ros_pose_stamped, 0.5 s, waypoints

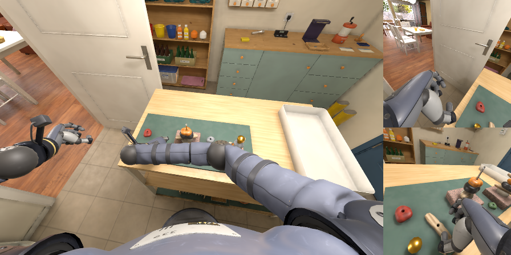R 482 138 65, 33 18 -93, 49 -87 0, 29, tips 16 16 107, 16 77 108, 6 44 74, -10 40 66, -22 39 59. L 453 362 249, 46 -45 -76, -71 -71 0, 24, tips 16 -20 106, 17 -74 108, 6 -43 74, -10 -40 66, -21 -39 60. Base. Head -5 53. Camera 124 -6 684, 60 -5 -80, -9 -100 0
right_pose: {position: {x: 0.4818, y: 0.1378, z: 0.0651}, orientation: {x: -0.950, y: -0.247, z: -0.187, w: 0.048}}
right_gripper: {position: 0.0292}
right_thumb: {thumb_x: 0.0158, thumb_y: 0.0164, thumb_z: 0.1068}
right_index: {index_x: 0.0160, index_y: 0.0773, index_z: 0.1078}
right_middle: {middle_x: 0.0062, middle_y: 0.0438, middle_z: 0.0743}
right_ring: {ring_x: -0.0098, ring_y: 0.0400, ring_z: 0.0661}
right_little: {little_x: -0.0216, little_y: 0.0392, little_z: 0.0594}
left_pose: {position: {x: 0.4533, y: 0.3616, z: 0.2489}, orientation: {x: 0.868, y: -0.359, z: 0.318, w: 0.130}}
left_gripper: {position: 0.0237}
left_thumb: {thumb_x: 0.0164, thumb_y: -0.0200, thumb_z: 0.1062}
left_index: {index_x: 0.0166, index_y: -0.0740, index_z: 0.1078}
left_middle: {middle_x: 0.0062, middle_y: -0.0435, middle_z: 0.0740}
left_ring: {ring_x: -0.0099, ring_y: -0.0399, ring_z: 0.0659}
left_little: {little_x: -0.0211, little_y: -0.0388, little_z: 0.0597}
base: {forward: 0.0000, left: 0.0000, turn_left: 0.000}
head: {pan: -0.088, tilt: 0.929}

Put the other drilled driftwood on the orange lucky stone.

right_pose: {position: {x: 0.4983, y: 0.1476, z: 0.0168}, orientation: {x: -0.921, y: -0.334, z: -0.188, w: 0.070}}
right_gripper: {position: 0.0294}
right_thumb: {thumb_x: 0.0160, thumb_y: 0.0162, thumb_z: 0.1069}
right_index: {index_x: 0.0160, index_y: 0.0775, index_z: 0.1079}
right_middle: {middle_x: 0.0062, middle_y: 0.0434, middle_z: 0.0742}
right_ring: {ring_x: -0.0099, ring_y: 0.0401, ring_z: 0.0665}
right_little: {little_x: -0.0213, little_y: 0.0390, little_z: 0.0591}
left_pose: {position: {x: 0.4535, y: 0.3617, z: 0.2487}, orientation: {x: 0.868, y: -0.359, z: 0.318, w: 0.130}}
left_gripper: {position: 0.0231}
left_thumb: {thumb_x: 0.0160, thumb_y: -0.0195, thumb_z: 0.1069}
left_middle: {middle_x: 0.0062, middle_y: -0.0435, middle_z: 0.0741}
left_ring: {ring_x: -0.0099, ring_y: -0.0399, ring_z: 0.0658}
left_little: {little_x: -0.0208, little_y: -0.0387, little_z: 0.0598}
head: {pan: -0.087, tilt: 0.929}
